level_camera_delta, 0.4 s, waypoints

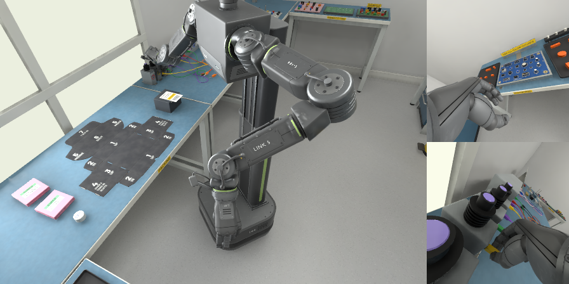R -383 817 1597, -7 100 3, 42 0 91, 5, tips 11 29 104, 17 47 105, 5 48 104, -8 36 48, -18 35 43. L -9 646 327, -9 100 -1, -13 0 99, 26, tips 13 -20 104, 20 -59 106, 5 -59 105, -8 -34 56, -18 -33 50. Base. Camera 1677, -3 68 73, 100 4 0

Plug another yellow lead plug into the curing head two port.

R493500501500500500495t511544469i498477488m498476484r500500499l500500500 L500500500 B500500500
